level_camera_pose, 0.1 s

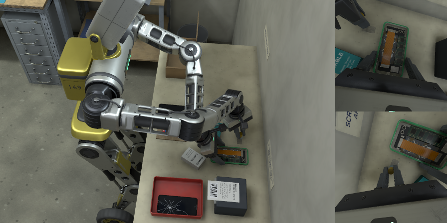R 309 1245 835, 27 95 -15, -86 16 -48, 15. L 226 1270 757, 60 80 -6, -10 0 -99, 78. Base. Camera 1286, 0 79 61, 100 0 0
R577811459527595485414516452015 L557818439560580494490500401078 B500500500

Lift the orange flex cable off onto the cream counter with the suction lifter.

R578811459516597479413503451000 L556822440557582494490500401068
